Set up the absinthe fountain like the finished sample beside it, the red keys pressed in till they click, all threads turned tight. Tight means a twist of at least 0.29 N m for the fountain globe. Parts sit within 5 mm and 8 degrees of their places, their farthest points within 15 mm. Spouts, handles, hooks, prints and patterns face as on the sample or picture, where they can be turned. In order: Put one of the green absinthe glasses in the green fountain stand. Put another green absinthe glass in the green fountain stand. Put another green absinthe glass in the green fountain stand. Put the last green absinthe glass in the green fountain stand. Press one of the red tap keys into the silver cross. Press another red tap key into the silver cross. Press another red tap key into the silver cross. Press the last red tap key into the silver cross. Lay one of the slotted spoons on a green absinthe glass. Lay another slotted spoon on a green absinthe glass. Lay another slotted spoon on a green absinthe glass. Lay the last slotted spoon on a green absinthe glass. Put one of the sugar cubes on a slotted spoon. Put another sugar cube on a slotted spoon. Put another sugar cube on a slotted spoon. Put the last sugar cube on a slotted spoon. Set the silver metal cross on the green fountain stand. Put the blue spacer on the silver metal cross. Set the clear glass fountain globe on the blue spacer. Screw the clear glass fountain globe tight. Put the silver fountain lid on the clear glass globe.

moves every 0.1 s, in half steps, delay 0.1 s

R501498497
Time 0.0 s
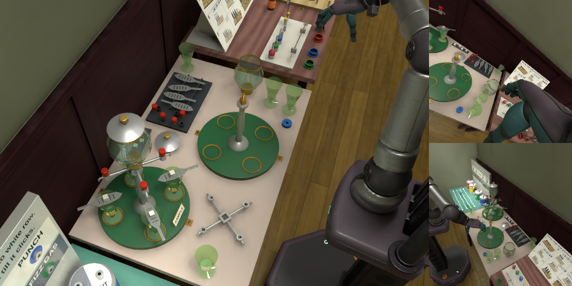C554 R604721519500600500410500544096t515488623i521606624m504606625r487607622l472604602e624655424

B503497500
B510490500
B519480500
B529471500
R498504508 B537463500
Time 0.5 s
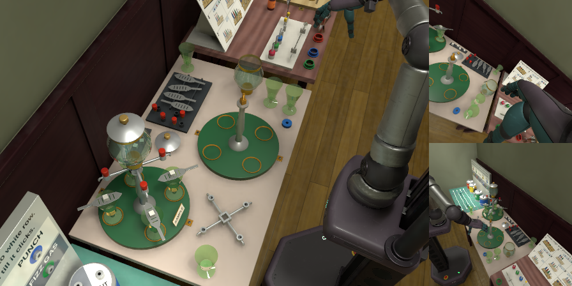C554 R602721525500600500410500544096t515488623i521606624m504606625r487607622l472604602e622655429

B542458500
B545455499
B545454499
B544456500
B540460500
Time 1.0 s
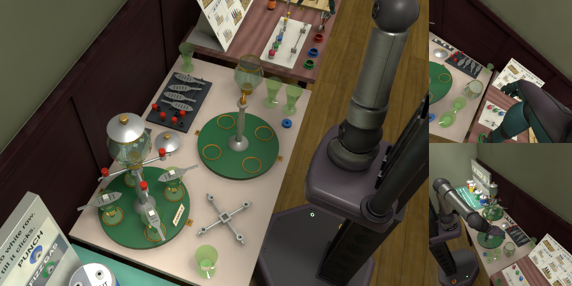C554 R591721557500600500410500544096t515488623i521606624m504606625r487607622l472604602e613655458

B534466500
B525474500
B516484500
B507494500
hold
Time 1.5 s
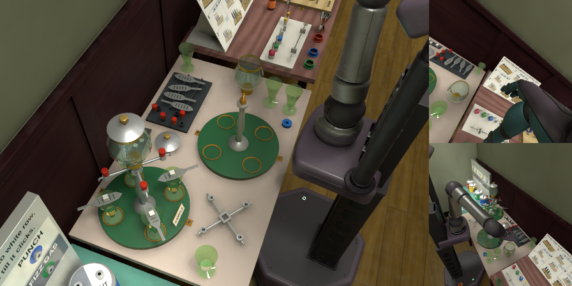C554 R585721576500600500410500544096t515488623i521606624m504606625r487607622l472604602e605655480

hold
hold
hold
hold
hold
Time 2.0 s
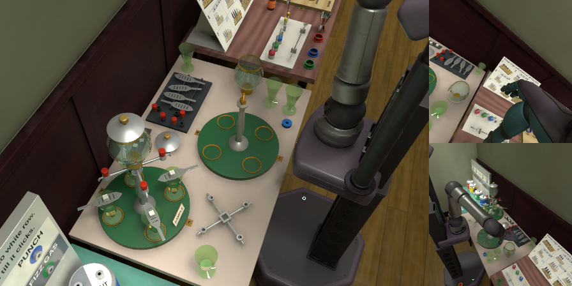C554 R585721575500600500410500544096t515488623i521606624m504606625r487607622l472604602e605655480

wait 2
Rr500499500
Ri501500500m501500500r500480501l501492504
Ri502500500m502500500r501448487l503463506
Ri502500500r502437457l507439486
Rr502458447l506447460
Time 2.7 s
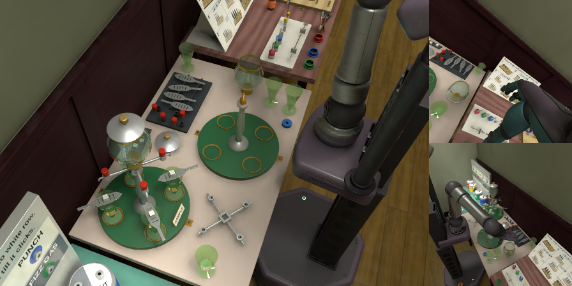C554 R585721576500600500410500544096t515488623i522605624m504606625r487594623l472599605e605655480

Rr502486461l505473456
Rr501499487l501496474
Rr500500498l500500491
R501504497500498500500t500504501i501493501m500495500r500500497l500501494
R502526487500484500500i500492501
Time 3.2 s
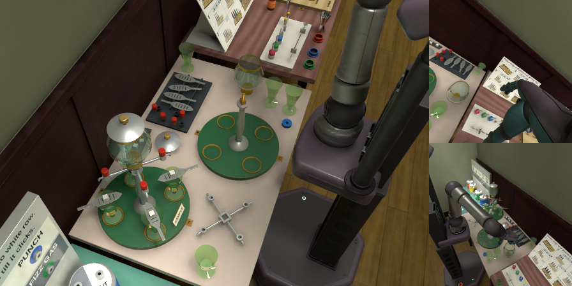C554 R585721576500600500410500544096t515488623i523606624m506606625r490540570l479539564e605655480

R501552476500470500500t500504501m500495500
R501580464500458500500t500505501i500498500m500495500
R500600455500452500500t500506501i500498500m500498500
R502612447500448500500t500512502i500495501m500496500r500501498l500500498
R501622441500448500500t500502500i500499500m500498500r500501500l501500500
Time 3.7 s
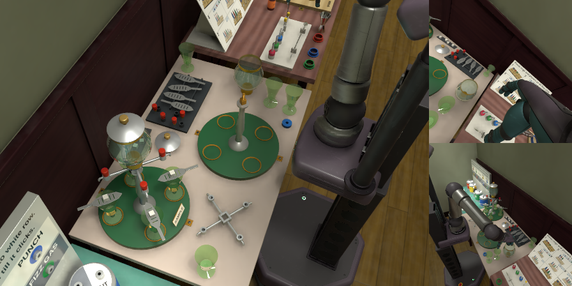C554 R585731571500600500404500527088t515495625i523597625m506599625r490540566l479539559e606656483

R499626434500448500500t500506501i500497501m500495500r500501498l500500499
R499630430500448500500t500495499i500503500m501500500r500500501l500500501
R500630427500448500500t500496499
R499630426500448500500i500503499
R501622426500448500500m500501500
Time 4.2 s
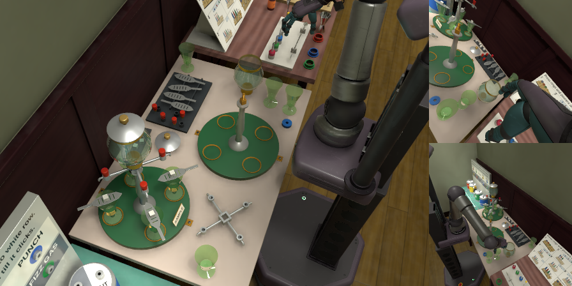C554 R585756559501600500400501492083t515498625i523596626m506596625r490540566l479539559e608659490

R501614426500448500500
R503606430500448500500
R503598432498448501500
R505594436498448501500
R504592439500450500500
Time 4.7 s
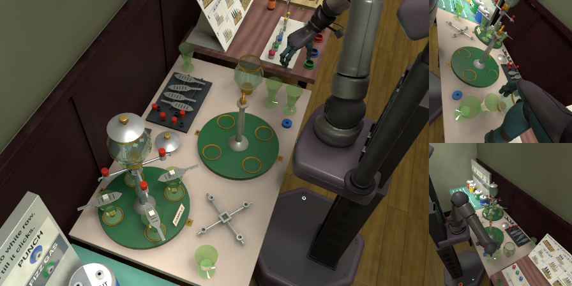C554 R585779545501600500409501458086t515496624i523597625m507597625r490540566l479539559e609664500

R505590447501454502500
R506584456501460502500
R504560472500472500500
R502534485
R500514493
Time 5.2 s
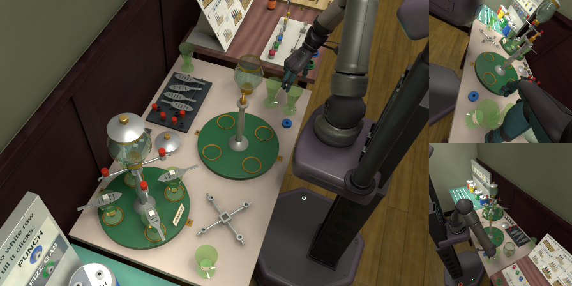C554 R586796536500600500426500433086t515496624i523597625m507597625r490540566l479539559e610671510

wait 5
R501498497
hold
hold
R503518498t500512500i500487500m500488500
R505536497
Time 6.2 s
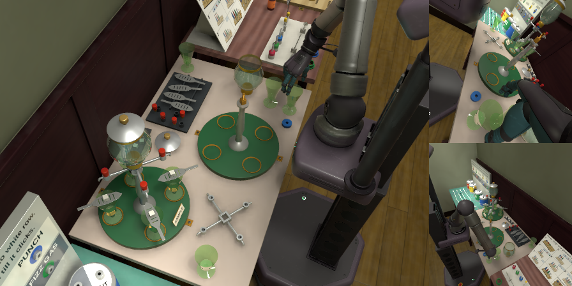C554 R586798535500600500428500431086t515496624i523597625m507597625r490540566l479539559e609672511

R505554497t500511500i500488500m500488500
R503556498501500502500t500509500m500495500
R502542499t500504500i500495500m500495500
Rt500504500i500498500m500498500
R500510500t500508500i500496500m500496499r500500498l500500499
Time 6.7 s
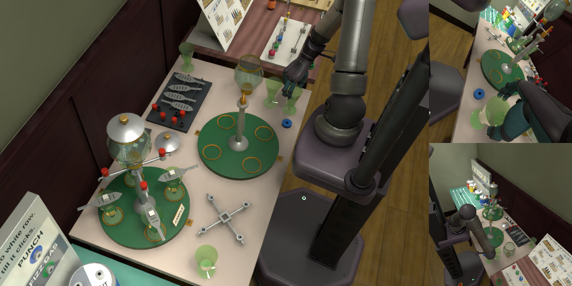C554 R587806535500600500428500431061t515508625i524583625m506584626r490540566l479539559e610677516

Rt500509500m500496499r500500497l501500497
Rt500511499i500494500m500494499
Rt500512499i499493499m500493499r500500497
Rt500513499i499492499m500492499r500500497l500500498
Rt500515499i499491500m500491499l500500498
R501500497t501516498i499491499r500500497l500501498
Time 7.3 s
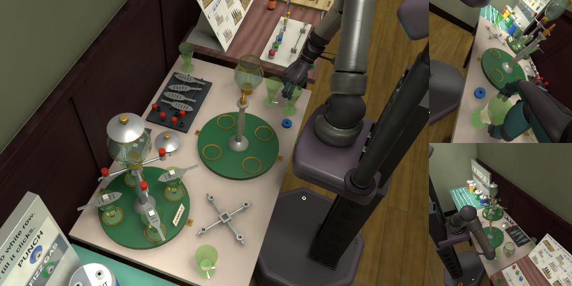C554 R587808535500600500428500431056t515511624i524581625m507582625r490540562l479539556e611678517

Rt501517498l501501498
Rr500501497l500501498
hold
R499496498
R497480492m500491498r499501498l500501498
R491460482500502500500
R478446457500508500500
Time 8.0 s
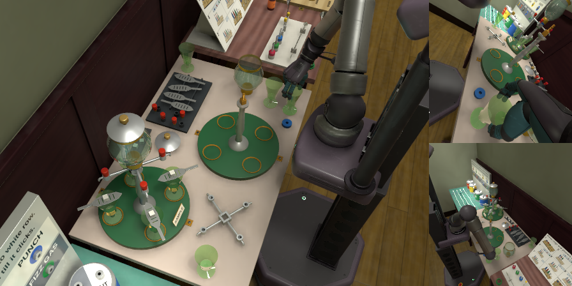C554 R586807535500600500428500431055t515511624i524580625m507582625r490541557l478541552e611678517

R460440431500514500500r500502499
R439444413500520500500
R423450406500526500500
R413462406500530500500e472450428
R408474404500532500500e472460435
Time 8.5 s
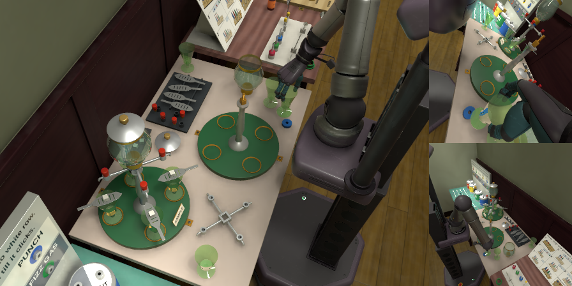C554 R576796521500600500420500440055t515511624i524580625m507581625r490543556l478542551e609667505

R409488403498532501500
R415500404498528501500
R430518417498524501500
R447530434500518500500
R469528458
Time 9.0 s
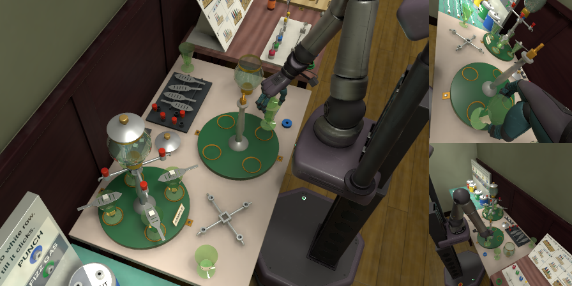C554 R560796504500600500410500456055t515511624i524580625m507581625r490543556l478542551e604662496

R486516478
hold
hold
hold
hold
R503510498501500502500
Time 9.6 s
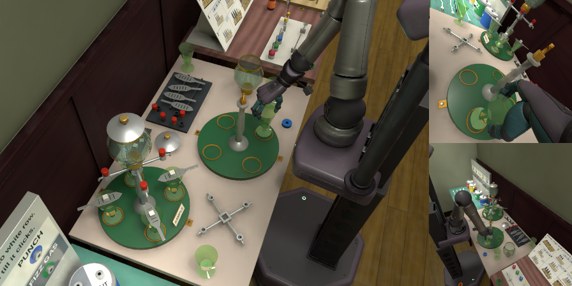C554 R557799500500600500409500459055t515511624i524580625m507581625r490543556l478542551e604664499

R506520499502500503500
R506526499
R506524499
hold
hold
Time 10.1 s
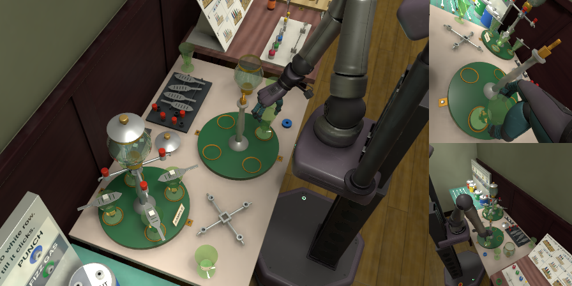C554 R557802500499600501409499459055t515511624i524580625m507581625r490543556l478542551e606667504

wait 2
R502500499t500512499i499494500m500494499
Rt500504500i500498500m500498500
Rt500499500i500501500m500501500
Rt500497500i500503500m500503500
Rt500495500i500505500m500505500
Rt500485500i500517500m500515500r500498504l500499504
Rt500488500i500514500m500513500l500499503
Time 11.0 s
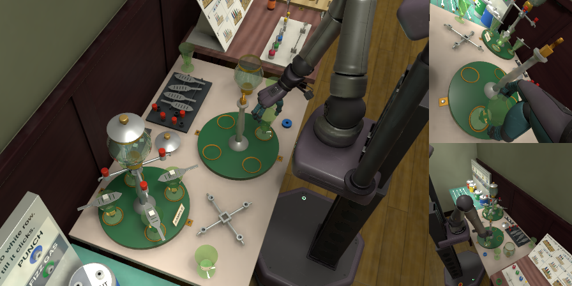C554 R558803499499600501409499459062t515507624i524584625m507585625r490543556l478542551e606668505

Rt500493500r500498507l501498505
R500496500r500499504l500500503
R500472500r500500504l500500503
R500446504500504500500r500500502l500500503
R510434531500512500500r500500502l500500502
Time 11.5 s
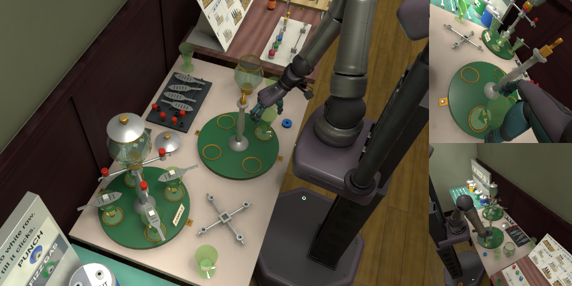C554 R558802500499600501409499459087t515496625i524598625m507597625r490541563l478540556e606667504

R518440564500522500500r500500502
R523460598499528498500l501500501
R527480620499532498500r500499501
R529494630499530498500
R528502633499528498500l500499501
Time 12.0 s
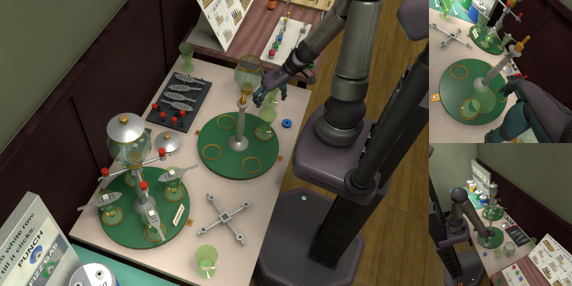C554 R560792512499600501404499472087t515496625i524598625m507598625r490541566l479540559e606661494

R530506632500526500500
R529512626500524500500
R527524608500520500500
R522532585500516500500
R514528553
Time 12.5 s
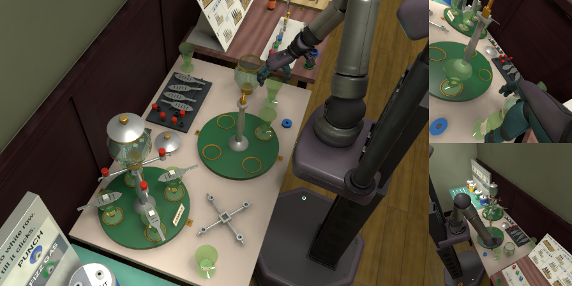C554 R566794537500600500401500489087t515496625i524598625m507598625r490540566l479539560e608666503

R507518526
hold
hold
hold
hold
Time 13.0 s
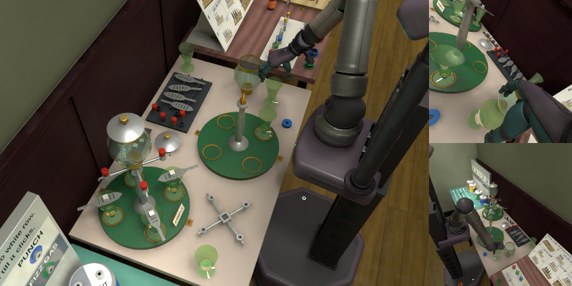C554 R567798544500600500400500493087t515496625i524598625m507598625r490540566l479539560e608670508

R499518498t500511500i500488500m500488500e494510513
R500536500
R500554500t500510500i500489500m500488500
R500558500t500510500
R502544499i500495500m500495500
Rt500502500i500499500m500498500
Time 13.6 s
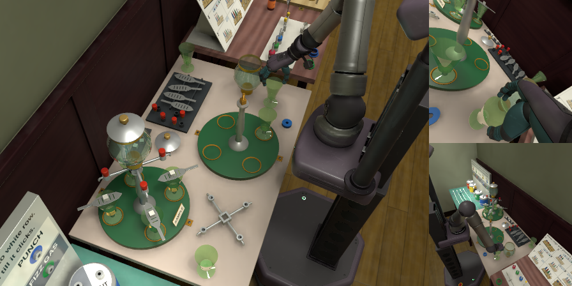C554 R567804544500600500400500493064t515506625i524585626m507586625r490540566l479539560e608674513

Rt500505500i499496500m499495499r500501498l500500498
Rt500506500i499496500r500500497l501500497
Rt500510499i500494499m500493499r500500497
Rt500512499i500493499m500493499r500500497l501501497
Rt500513499i500493500m500492499r500500497
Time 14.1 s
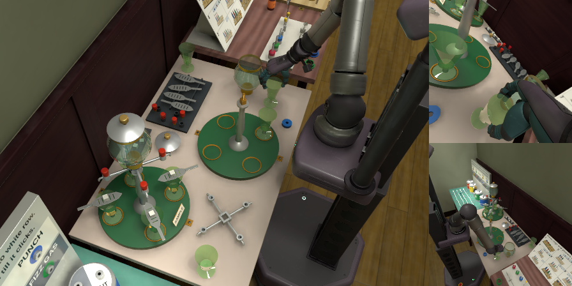C554 R567808544500600500400500493057t515510625i524582625m506582625r490540563l479539557e609677516

Rt500515499i499492500m500491499r500500497l500500498
Rt501516498i499491499m500490498r500500497l500500498
Rl500500498
hold
Rm500491499r500501498l500501498
R501494497
R499478494
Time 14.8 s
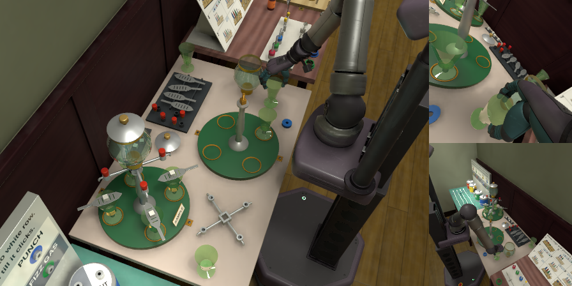C554 R567808544500600500400500493056t515510624i524581625m506581625r490540559l479540553e609677516

R495458484500498500500r499501499l500501499
R476446461500492500500
R455444439500488500500
R426452426500488500500r500502499
R404460425500490500500
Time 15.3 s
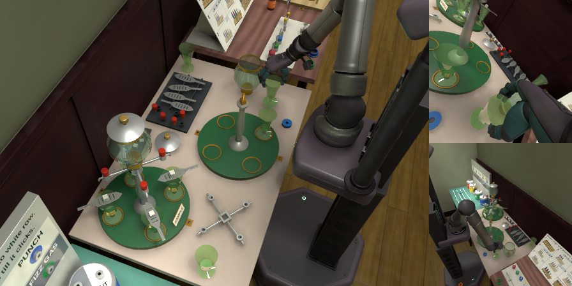C554 R564801540500600500400500490056t515510624i524581625m506581625r490542557l478541551e607671510

R390470429500490500500
R385478432500490500500
R382486432500490500500
R381490433500490500500
R382496434500490500500
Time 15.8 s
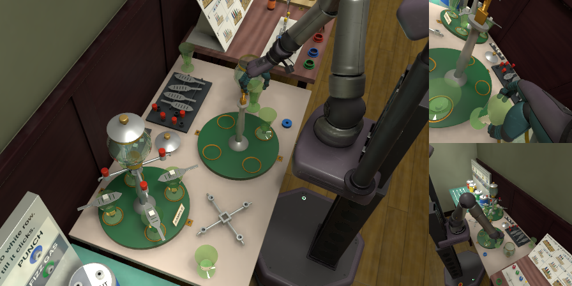C554 R544796527500600500401500483056t515510624i524581625m506581625r490543556l478542551e599667504

R387502438500492500500e438512503
R402514445500492500500e443520514
R422524454e454526524
R451522469499496503500e471524522
Re486516516
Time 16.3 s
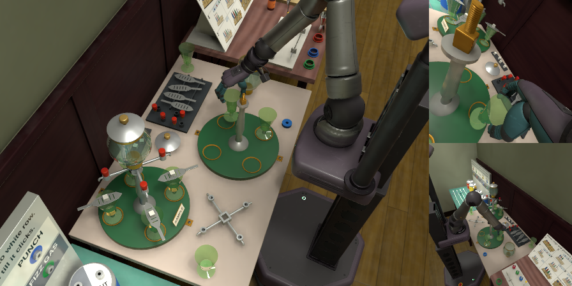C554 R523797515501600500403501477056t515510624i524581625m506581625r490543556l478542551e588669505

Rt500517499m500491498
hold
hold
hold
hold
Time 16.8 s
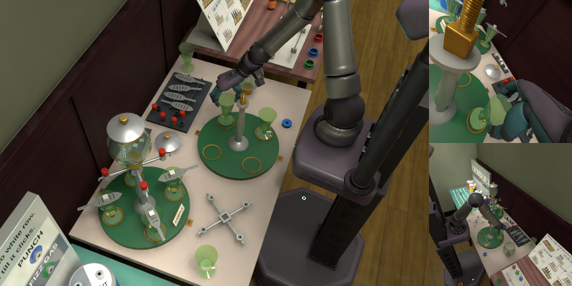C554 R520799513500600500403500477056t515510624i524581625m506581625r490543556l478542551e586671507

hold
R503498501
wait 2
R504508500503500501500
R506518499504500500500
R506524499
R504522500503500501500
R502514499
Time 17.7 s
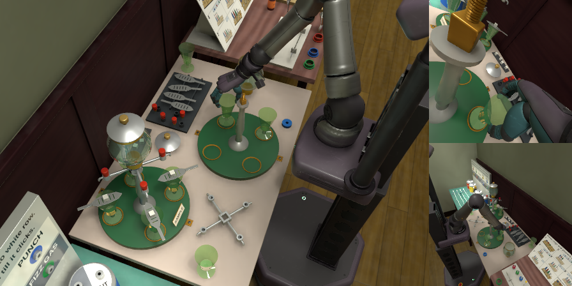C554 R520801514500600501403500477056t515510624i524581625m506581625r490543556l478542551e587673509

hold
hold
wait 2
R502500499t500508500i500496500m500496499
Rt499500500i500499500m500499500
Rt500498500i500502500m500502500
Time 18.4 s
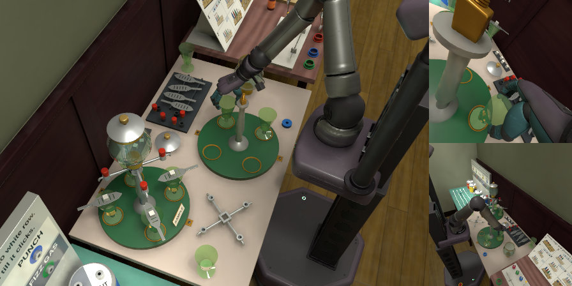C554 R520803514499600502403500477057t515509625i524581625m506581625r490543556l478542551e588675512

Rt500496500i500504500m500504500
Rt500491500i500512500m500512500r500499502l500499501
Rt500485499i500515500m500515500r500500504l500499504
Rt500491500r500499504l500499503
Ri500505500r500497504l501499505
Rt500501500m500501500r500498504l501499504
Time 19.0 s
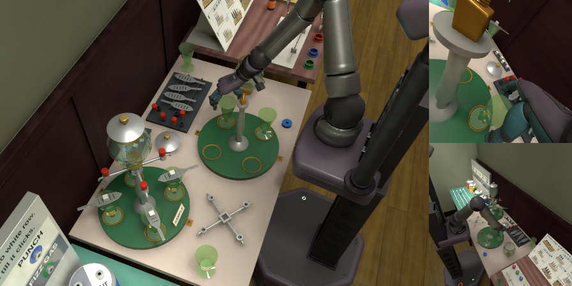C554 R520803514499600502403500477086t515495624i524596625m506596626r490543559l478540554e588675512

Rr500498504l501499504
R502482499r500500502
R502454499500502500500r500500502
R499436503500510500500r500500502l500500501
R493438507500524500500r500500502
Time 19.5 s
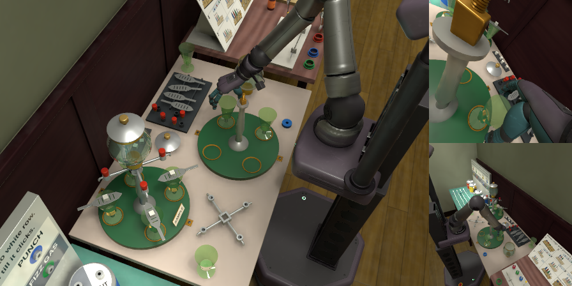C554 R520801514499600502403500477086t515496624i524598625m506597626r490540564l479539559e588673510

R487452517500536500500
R480468524500544500500
R474480535500548500500
R468490543500548500500
R463496554498548501500
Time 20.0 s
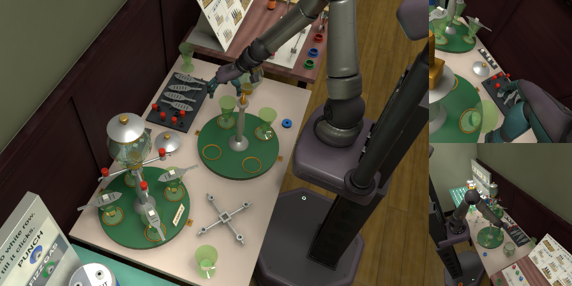C554 R517792517500600502400500499086t515496624i524598625m506597626r490540566l479539560e589667502

R457502567498548501500
R448504579498548501500e469528526
R441508595500550500500e420520493
R434508607500548500500e374514456
R429508617500548500500
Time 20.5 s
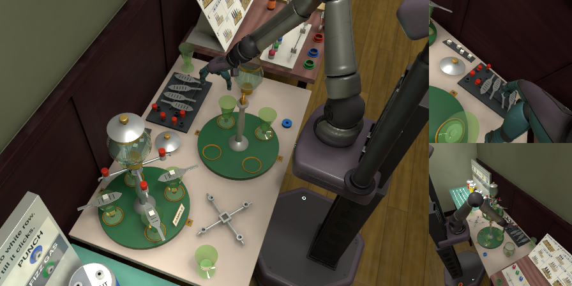C554 R510793529500600501404500528086t515496624i524598625m506597626r490540566l479539560e585671506

R428502622500546500500
R430498626503546501500
R432494629503546501500
R435492630503546501500
R437492631502546499500
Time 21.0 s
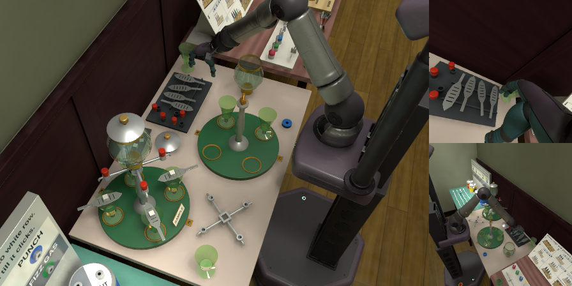C554 R495795554500600500420500560086t515496624i524598625m506597626r490540566l479539560e555678493

R439492629502546499500
R442494630502548499500
R444498629503548501500
R449508616503544501500
R458522596503540501500
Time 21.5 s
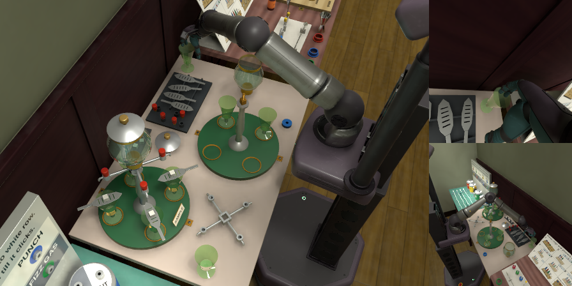C554 R483794580500600500443501582086t515496624i524598625m506597626r490540566l479539560e533701488

R472528569500530500500
R485522540500520500500
hold
hold
hold
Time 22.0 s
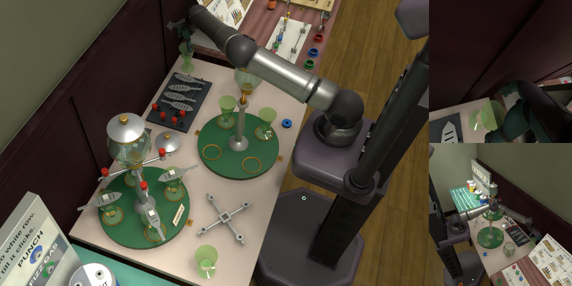C554 R476798594500600500459501591086t515496624i524598625m506597626r490540566l479539560e528721494

hold
hold
R509510499
R513522499
R513534499
R509540499
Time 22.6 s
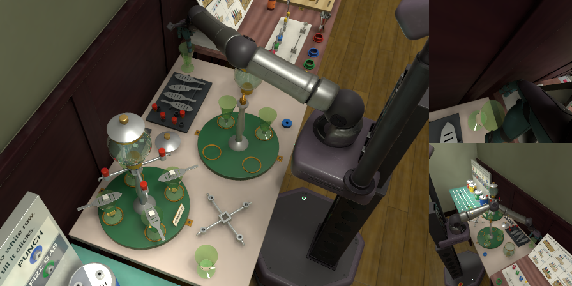C554 R477798594500600500460500592086t515496624i524598625m506597626r490540566l479539560e528721494

R504544500e498530504
R502542499e496534505
R502530499
hold
hold
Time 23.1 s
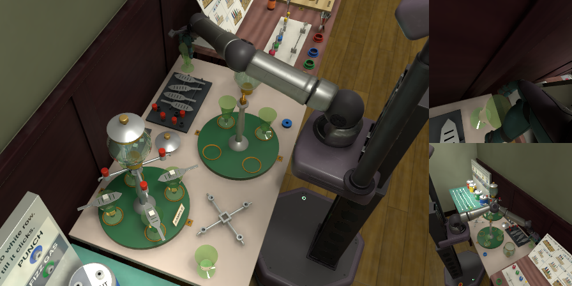C554 R478807594500600500460500592086t515496624i524598625m506597626r490540566l479539560e528726495

hold
hold
Rt500513500i500488500m500489500
hold
Rt500512500i500489500m500489500
Rt500501500i500501500m500498500
